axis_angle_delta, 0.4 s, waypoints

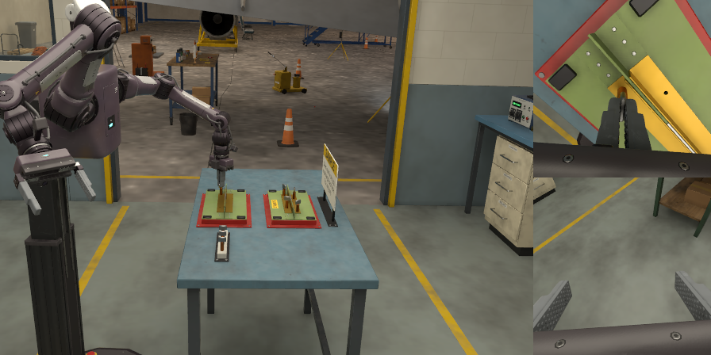R 227 -671 445, 59 -54 -60, -67 -74 1, 110. L 443 503 88, -1 0 -100, 74 -67 0, 5. Base. Camera 654 -1698 853, 0 95 -31, 100 2 3

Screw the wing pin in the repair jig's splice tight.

right position: 0.0 0.0 0.0; rotation: 0.06 -1.00 0.02 0.1
left position: 0.0 0.0 0.0; rotation: -0.01 -0.01 -1.00 49.1; gripper: 2.0
base: 0.0 0.0 0.0
